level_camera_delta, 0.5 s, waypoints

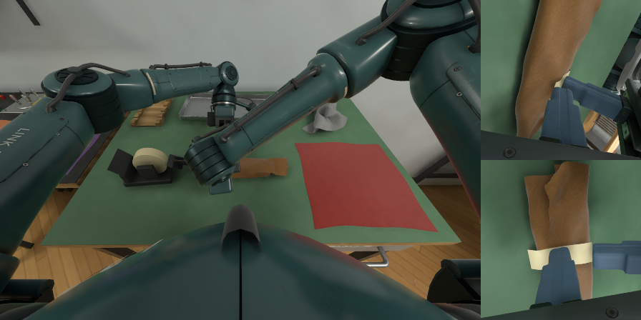R -45 378 281, 0 84 55, -13 -54 83, 0. L -44 357 321, 0 71 -71, 11 -70 -70, 0. Base. Head 0 50. Camera 1228, 0 77 64, 100 0 0

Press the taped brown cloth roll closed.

R500502501 L500505499500500500501 B500500500 E501500
